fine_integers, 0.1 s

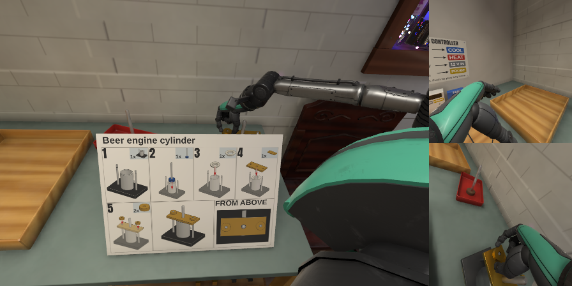R 473 -466 140, -2 0 -100, 100 -1 -2, 16, tips 7 24 125, 24 67 126, 7 44 71, -9 40 63, -21 40 57. L 485 249 204, 61 -41 -67, -78 -48 -41, 96, tips 15 12 123, 21 -106 124, 4 -106 125, -13 -107 122, -28 -104 102. Base. Head -41 37. Camera 107 -57 555, 54 -53 -66, -65 -75 6
47301,-46591,14049,-22237,-22047,251,1639,728,2416,12481,2392,6703,12587,687,4407,7062,-945,4049,6297,-2070,3968,5703,48499,24895,20384,23827,-16039,12698,9600,1503,1196,12309,2112,-10564,12424,397,-10618,12530,-1256,-10691,12154,-2814,-10438,10222,0,0,0,-7172,6443

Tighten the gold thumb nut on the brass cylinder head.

47300,-46594,14052,-22239,-22045,252,475,-172,3316,12381,3192,5903,12487,685,4402,7067,-949,4047,6292,-2039,3971,5720,48488,24900,20389,23826,-16037,12700,9600,1501,1194,12310,2112,-10562,12425,397,-10616,12531,-1257,-10692,12153,-2814,-10437,10222,-5,4,-2,-7172,6443
